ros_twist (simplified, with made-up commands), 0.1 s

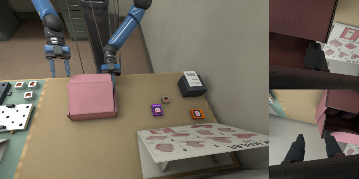R 384 -136 168, 82 8 -57, -30 91 -30, 45. L 423 86 98, 97 3 -23, -4 100 -4, 2. Base. Camera 790 111 623, -55 14 -83, 12 99 8

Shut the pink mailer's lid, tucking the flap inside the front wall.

right_twist: {linear: {x: 0.005, y: 0.083, z: 0.080}, angular: {x: -0.88, y: 0.25, z: 0.81}}
right_gripper: {position: 0.049}
left_twist: {linear: {x: 0.000, y: 0.000, z: 0.000}, angular: {x: 0.00, y: 0.00, z: 0.00}}
left_gripper: {position: 0.000}
cmd_vel: {linear: {x: 0.000, y: 0.000}, angular: {z: 0.00}}
